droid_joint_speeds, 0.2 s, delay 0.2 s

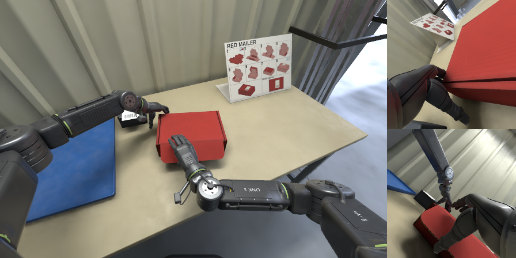R joints 44 29 -88 119 -39 -61 86, 460 64 862, 65 36 -67, 59 32 74, 81, tips 13 -10 103, 18 86 105, 4 90 105, -11 90 102, -24 88 86. L joints 74 37 -86 70 94 -39 -20, 651 153 833, 6 -7 -100, -70 71 -9, 81, tips 13 11 103, 18 -89 104, 3 -90 105, -11 -90 103, -23 -87 86. Torso joints 666. Base. Head 0 47. Camera 134 1 1336, 68 0 -73, 0 -100 0

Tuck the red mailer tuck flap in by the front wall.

[0.09, -0.01, 0.08, -0.08, 0.06, 0.11, 0.01, 0.00, 0.000, 0.000, 0.000, 0.000, 0.006, -0.001, 0.000, 0.000, 0.000, 0.000, 0.000, 0.000, 0.000, 0.000, 0.000, 0.00, 0.00, 0.00, -0.01, 0.00, 0.00, -0.01, 0.00, 0.000, 0.000, 0.000, 0.000, 0.000, 0.000, 0.000, 0.000, 0.000, 0.000, 0.000, 0.000, 0.000, 0.000, 0.000, 0.001, 0.000, 0.000, 0.00, 0.00, 0.00]
